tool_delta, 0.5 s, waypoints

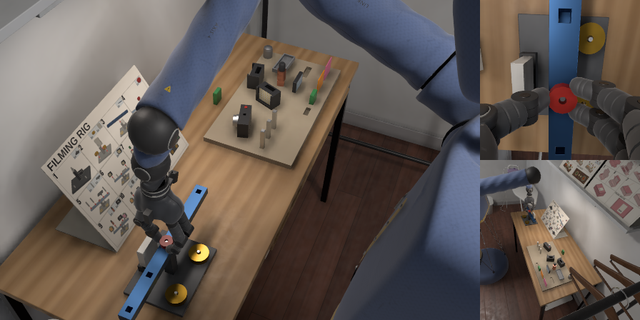R -171 1011 687, 0 100 0, 91 0 -41, 18, tips 0 -21 176, 15 19 178, -15 21 178. Base. Camera 1156, 0 73 68, 100 0 0

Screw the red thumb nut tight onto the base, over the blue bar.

R500502498500500612486t500518492i500487494m500486495 B500500500
